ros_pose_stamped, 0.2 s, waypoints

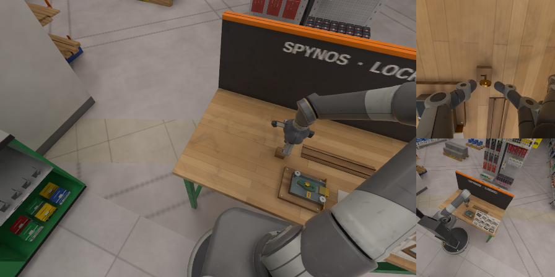R 560 -34 942, 6 -1 -100, 99 -10 6, 37, tips 0 -31 176, 30 125 157, 0 29 178, -30 124 158. Base. Head 17 58. Camera 7 177 1735, 51 16 -84, 29 -96 0
pose: {position: {x: 0.5604, y: -0.0339, z: 0.9422}, orientation: {x: 0.742, y: 0.670, z: 0.021, w: 0.024}}
gripper: {position: 0.0369}
thumb: {thumb_x: 0.0000, thumb_y: -0.0313, thumb_z: 0.1759}
index: {index_x: 0.0303, index_y: 0.1248, index_z: 0.1566}
middle: {middle_x: 0.0000, middle_y: 0.0289, middle_z: 0.1780}
ring: {ring_x: -0.0303, ring_y: 0.1235, ring_z: 0.1581}
base: {forward: 0.0000, left: 0.0000, turn_left: 0.000}
head: {pan: 0.297, tilt: 1.004}

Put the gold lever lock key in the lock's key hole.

pose: {position: {x: 0.5616, y: -0.0338, z: 0.9301}, orientation: {x: 0.743, y: 0.668, z: 0.025, w: 0.029}}
gripper: {position: 0.0376}
thumb: {thumb_x: 0.0000, thumb_y: -0.0315, thumb_z: 0.1759}
index: {index_x: 0.0303, index_y: 0.1247, index_z: 0.1567}
middle: {middle_x: 0.0000, middle_y: 0.0292, middle_z: 0.1781}
ring: {ring_x: -0.0303, ring_y: 0.1255, ring_z: 0.1559}
